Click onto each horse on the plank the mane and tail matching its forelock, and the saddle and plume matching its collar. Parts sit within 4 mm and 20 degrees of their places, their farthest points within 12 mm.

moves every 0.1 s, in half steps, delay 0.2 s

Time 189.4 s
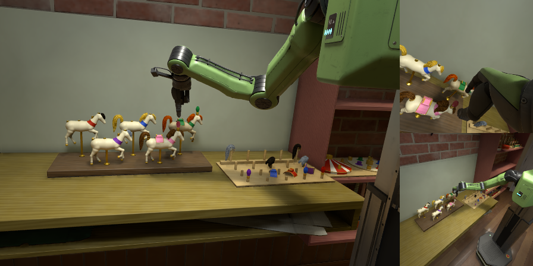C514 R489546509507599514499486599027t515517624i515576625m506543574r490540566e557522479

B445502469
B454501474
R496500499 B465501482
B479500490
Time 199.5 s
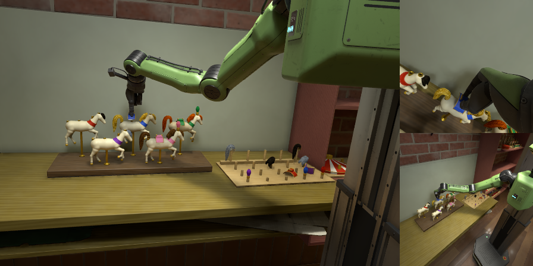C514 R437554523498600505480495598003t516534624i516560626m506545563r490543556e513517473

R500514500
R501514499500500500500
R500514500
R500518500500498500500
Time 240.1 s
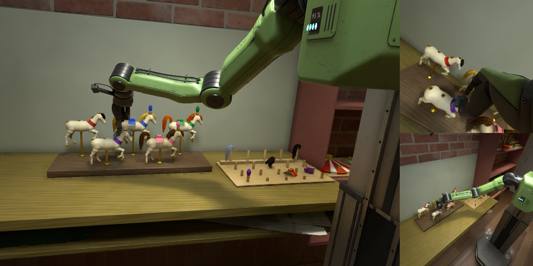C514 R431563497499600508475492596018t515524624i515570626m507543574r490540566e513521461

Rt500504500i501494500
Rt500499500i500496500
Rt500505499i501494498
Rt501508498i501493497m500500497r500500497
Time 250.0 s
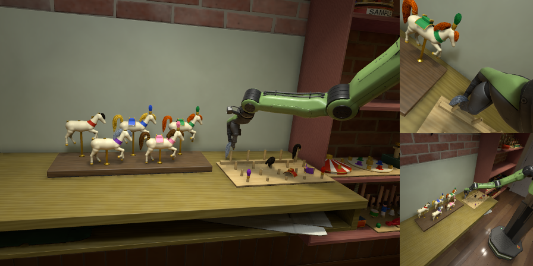C514 R537579528499600506474494596002t515533624i516557625m507543572r490541564e612524471

R506414502502510494500m500500497r500501497
R507408503501514493500
R509402505501518496500m500500497r500501497
R512402504500518497500
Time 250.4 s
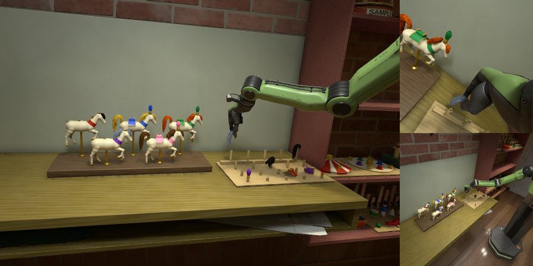C514 R537565528502600508479492597001t515534624i516557625m507544568r490541560e612522474

R513404506500518497500m500500497r500501498
R513410506498516499500
R512430504500514500500
R509452502500508500500t502511496m500501498r500501499
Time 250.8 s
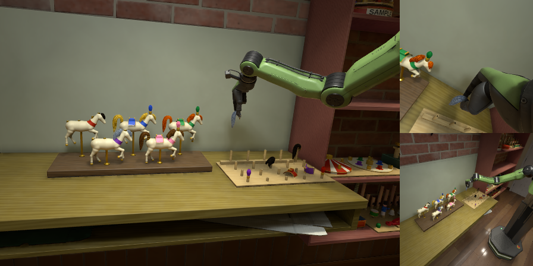C514 R540545529506599508491492599001t515534624i516557625m507544565r490542557e608515478

R504476501500504500500
hold
hold
hold
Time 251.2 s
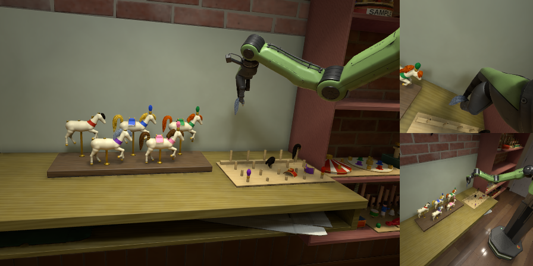C514 R541534529506600507498493600002t515534624i516557625m507545563r490543556e606511480

B502500501
B509500503
B519500507
B529500511
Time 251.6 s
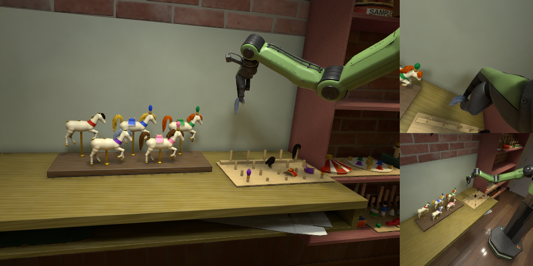C514 R541533530506600507498493600002t515534624i516557625m507545563r490543556e606511480

B538501516
B547501519
B555501520
B561501520
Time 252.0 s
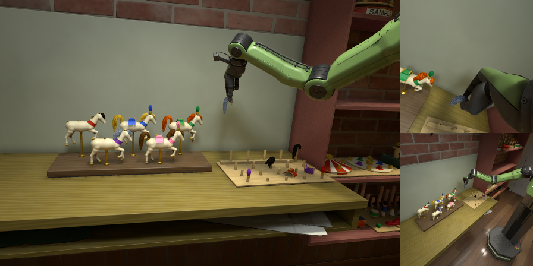C514 R526533527506600508495493600002t515534624i516557625m507545563r490543556e592511479

B565501523
R496500499 B568502525
B571502526
B572502525
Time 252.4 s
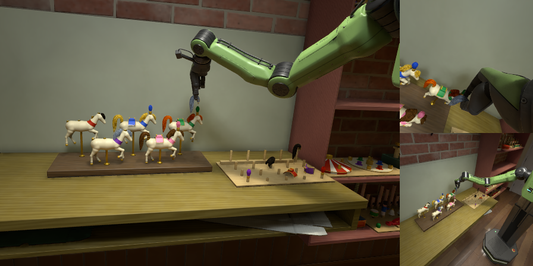C514 R492534520505600508489493599002t515534624i516557625m507545563r490543556e561511477

R500500497 B570502523
B567502523
B563501521
B558501519
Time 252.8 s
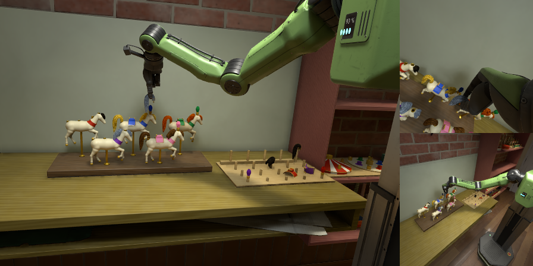C514 R456534510505600508483493598002t515534624i516557625m507545563r490543556e524511471

B551501518
R503498500 B543501517
Rt503511497 B534501512
B525501508
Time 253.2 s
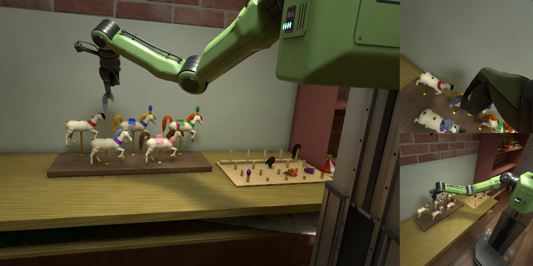C514 R422534499505600509477493597002t515534624i516557625m507545563r490543556e494511464

B515500504
hold
hold
hold
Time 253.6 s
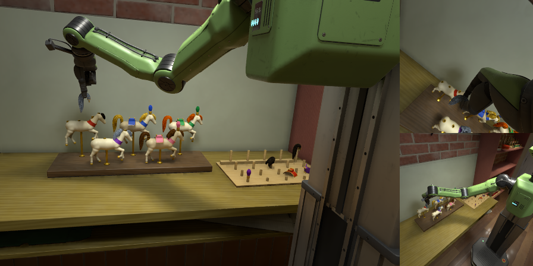C514 R404534492504600509473493596002t516534624i516557625m507545563r490543556e480511460

hold
hold
hold
hold
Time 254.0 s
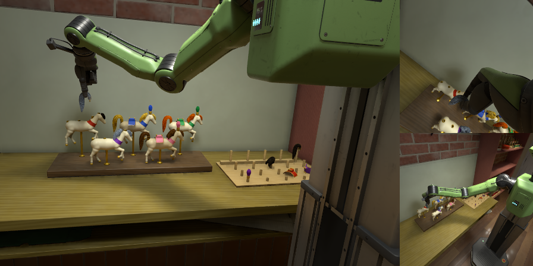C514 R405533492504600509473493596002t516534624i516557625m507545563r490543556e480511460

hold
R504520499500502500500
R506544498
R509570496500504503500t500511497i501489496
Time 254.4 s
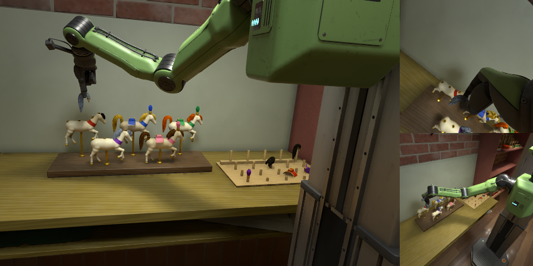C514 R404534492504600509473493596002t516534624i516557625m507545563r490543556e480511460

R512584496499506506500
R515590494499506506500
R514584495499504506500
R508564497498500504500
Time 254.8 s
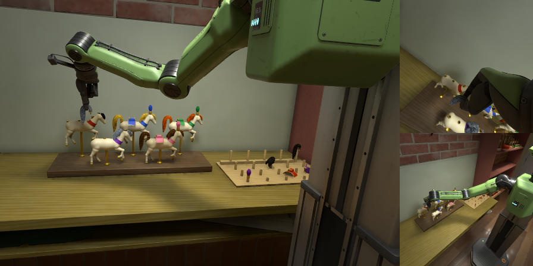C514 R406547491503600508476493597002t516534624i516557625m507545563r490543556e484516459

R503546498
R500530500498498501500
R500522500
R500516500
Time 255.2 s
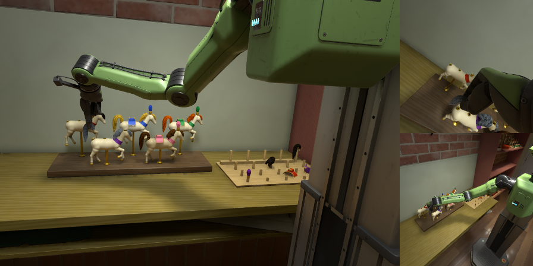C514 R408561490500600507477493597002t515534624i516557625m507545563r490543556e488521458

R500514500498498501500
R500512500
R500512500
R500514500
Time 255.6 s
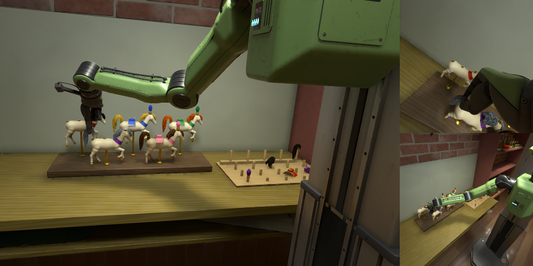C514 R408565491499600506476494597002t515534624i516557625m507545563r490543556e489522457

R500514500
hold
hold
R504508502
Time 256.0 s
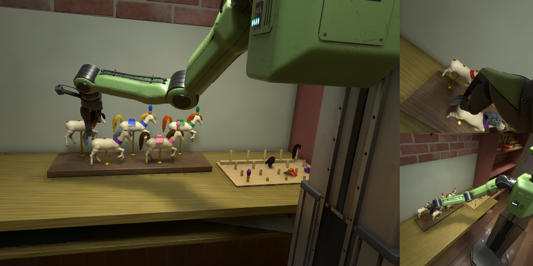C514 R407567490498600505476494597002t516534624i516556625m507545563r490543556e489522457

hold
R506506501500500500500
R508502501502504509500
R513498500503508518500
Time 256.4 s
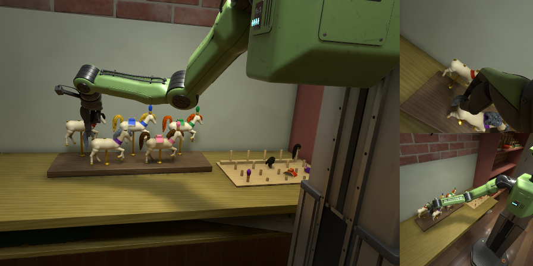C514 R407567490498600505476494597002t516534624i516556625m507545563r490543556e489522457

R509486498504506515500
R506478498502504506500
R500480497
hold
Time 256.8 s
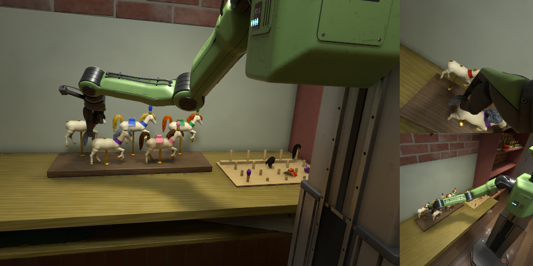C514 R409566491490599507480491598002t515534624i516557625m507545563r490543556e494523459

hold
hold
hold
hold
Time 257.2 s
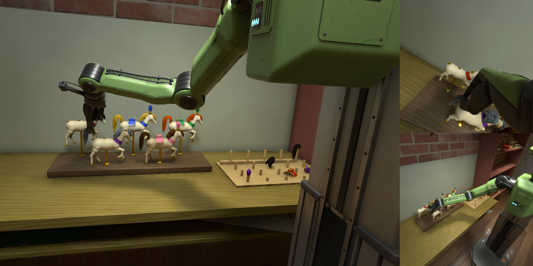C514 R409564490490599508481490598002t515534624i516557625m507545563r490543556e493523459

R496504498497498492500
R493508498494498485500
R493512498496498488500
R497512500
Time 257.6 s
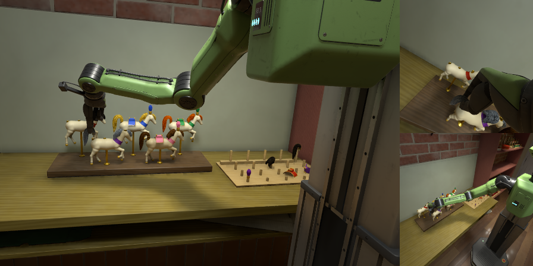C514 R409564490492599508480491598002t515534624i516557625m507545563r490543556e492523459

R501512502500498500500
R502512503
R501510502
hold
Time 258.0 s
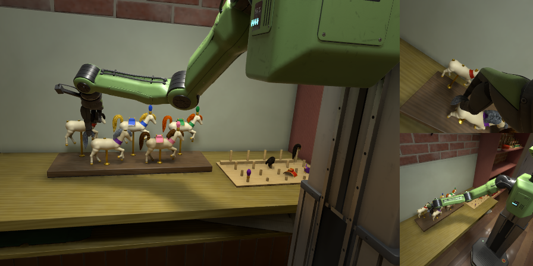C514 R408566490497600505479494597002t515534624i516557625m507545563r490543556e490522457

hold
hold
R502500499500500500500t501509497i501492497
Rt500503499i500497499
